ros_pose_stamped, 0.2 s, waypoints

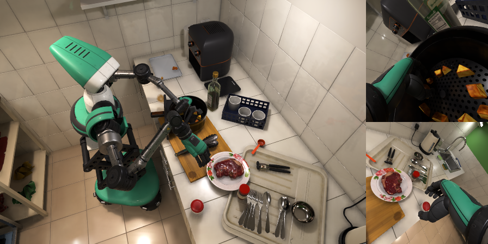R 391 -532 262, -1 0 -100, 55 -84 0, 54, tips 15 12 124, 21 81 126, 4 81 126, -12 82 122, -27 84 109. L 511 -85 56, -4 24 -97, -62 -77 -17, 32, tips 15 -14 124, 15 -79 125, 6 -43 74, -10 -40 65, -21 -39 59. Base. Camera 171 -998 1123, 20 60 -77, 93 -36 -4
right_pose: {position: {x: 0.3910, y: -0.5322, z: 0.2625}, orientation: {x: -0.958, y: -0.286, z: 0.003, w: 0.002}}
right_gripper: {position: 0.0542}
right_thumb: {thumb_x: 0.0153, thumb_y: 0.0121, thumb_z: 0.1243}
right_index: {index_x: 0.0208, index_y: 0.0813, index_z: 0.1257}
right_middle: {middle_x: 0.0040, middle_y: 0.0813, middle_z: 0.1256}
right_ring: {ring_x: -0.0125, ring_y: 0.0817, ring_z: 0.1220}
right_little: {little_x: -0.0274, little_y: 0.0842, little_z: 0.1091}
left_pose: {position: {x: 0.5106, y: -0.0851, z: 0.0560}, orientation: {x: -0.938, y: 0.325, z: 0.057, w: 0.108}}
left_gripper: {position: 0.0319}
left_thumb: {thumb_x: 0.0149, thumb_y: -0.0144, thumb_z: 0.1243}
left_index: {index_x: 0.0149, index_y: -0.0793, index_z: 0.1251}
left_middle: {middle_x: 0.0063, middle_y: -0.0432, middle_z: 0.0738}
left_ring: {ring_x: -0.0096, ring_y: -0.0403, ring_z: 0.0653}
left_little: {little_x: -0.0215, little_y: -0.0391, little_z: 0.0587}
base: {forward: 0.0000, left: 0.0000, turn_left: 0.000}

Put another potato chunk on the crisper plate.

right_pose: {position: {x: 0.3910, y: -0.5321, z: 0.2625}, orientation: {x: -0.958, y: -0.286, z: 0.003, w: 0.002}}
right_thumb: {thumb_x: 0.0153, thumb_y: 0.0122, thumb_z: 0.1244}
right_index: {index_x: 0.0208, index_y: 0.0812, index_z: 0.1257}
right_ring: {ring_x: -0.0125, ring_y: 0.0818, ring_z: 0.1220}
right_little: {little_x: -0.0273, little_y: 0.0842, little_z: 0.1091}
left_pose: {position: {x: 0.5107, y: -0.0851, z: 0.0573}, orientation: {x: -0.938, y: 0.325, z: 0.057, w: 0.108}}
left_gripper: {position: 0.0323}
left_thumb: {thumb_x: 0.0145, thumb_y: -0.0141, thumb_z: 0.1242}
left_index: {index_x: 0.0148, index_y: -0.0795, index_z: 0.1250}
left_middle: {middle_x: 0.0066, middle_y: -0.0433, middle_z: 0.0744}
left_ring: {ring_x: -0.0096, ring_y: -0.0403, ring_z: 0.0660}
left_little: {little_x: -0.0207, little_y: -0.0393, little_z: 0.0589}
base: {forward: 0.0000, left: 0.0001, turn_left: 0.000}
